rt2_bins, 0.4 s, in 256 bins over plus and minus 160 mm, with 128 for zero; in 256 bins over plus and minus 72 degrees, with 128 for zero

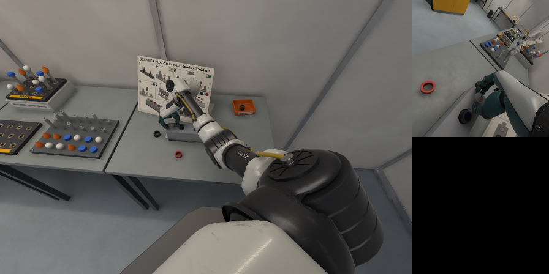R 570 -286 912, 0 -1 -100, 54 84 -1, 28, tips 15 25 125, 24 68 125, 6 68 125, -10 40 66, -21 39 59. Base. Head -41 53. Camera 49 -54 1539, 45 -40 -80, -66 -75 0

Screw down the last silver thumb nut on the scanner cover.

0 128 129 128 128 128 150 180 128 128 128 128 128 128 128 128 128 128 128 128 128 128 128 128 128 128 128 128
